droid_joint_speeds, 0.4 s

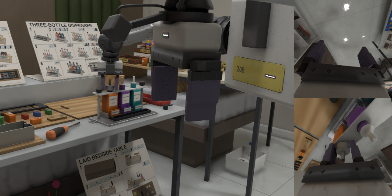R joints 49 96 -61 114 89 -78 124, 352 -532 133, 0 0 -100, -97 24 0, 40. L joints 107 60 -95 102 101 -98 42, 506 347 294, 0 0 -100, 0 -100 0, 94. Torso joints 298. Base. Camera 719 740 400, -37 -90 -23, -93 38 4

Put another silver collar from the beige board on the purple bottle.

[0.02, 0.01, 0.04, 0.01, 0.03, -0.06, -0.01, 0.55, 0.00, 0.00, 0.00, 0.00, 0.00, 0.00, 0.00, 0.00, 0.000, 0.000, 0.000, 0.000]
